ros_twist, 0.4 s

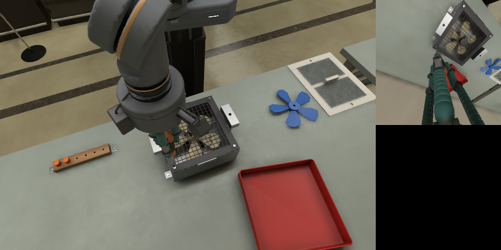R 595 -96 253, 1 0 -100, -100 3 -1, 31. Base. Camera 807 -63 687, -50 4 -86, 15 99 -4

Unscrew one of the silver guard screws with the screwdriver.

twist: {linear: {x: 0.000, y: 0.002, z: -0.001}, angular: {x: 0.01, y: -0.01, z: -2.19}}
gripper: {position: 0.022}
cmd_vel: {linear: {x: 0.000, y: 0.000}, angular: {z: 0.000}}
